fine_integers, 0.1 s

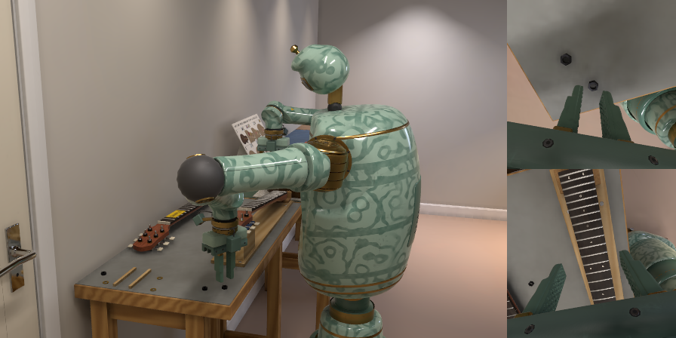R 339 -470 162, 0 0 -100, -100 1 0, 70. L 308 213 38, 1 0 -100, -54 -84 0, 23. Base. Camera -90 1447 606, 25 -94 -22, -97 -26 1
33924,-46975,16239,22052,-22332,-4,6957,30841,21272,3843,30114,-8921,149,2288,0,0,0

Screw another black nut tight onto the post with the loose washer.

33919,-46969,16244,22051,-22334,-5,6957,30864,21271,3674,30113,-8922,151,2288,1,4,1
